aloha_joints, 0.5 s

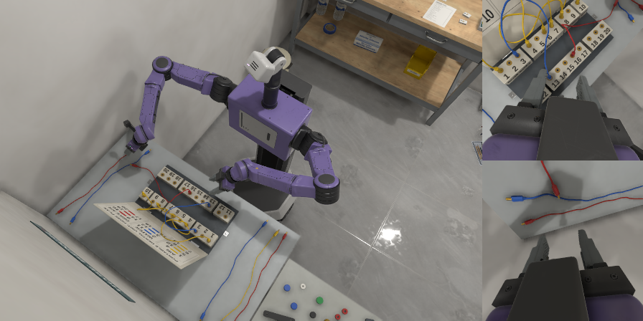R joints 118 78 59 112 -83 -107 -26, 500 -466 1011, 24 -47 -85, 97 14 20, 54. L joints 128 36 61 130 -93 -43 63, 433 -20 1058, 42 -50 -76, -79 -61 -3, 54. Torso joints 773. Base. Camera 829 405 2477, -36 -25 -90, -59 81 1
[2.227, 0.621, 1.069, 2.267, -1.619, -0.757, 1.101, 0.58, 2.067, 1.357, 1.032, 1.959, -1.452, -1.872, -0.459, 0.57, 0.773, 0.000, 0.000, 0.000]

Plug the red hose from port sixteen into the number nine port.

[2.357, 1.327, 0.974, 2.436, -1.119, -1.018, 0.317, 1.00, 1.809, 0.981, 0.844, 1.831, -1.750, -1.982, -0.199, 0.57, 0.773, 0.000, 0.000, 0.000]
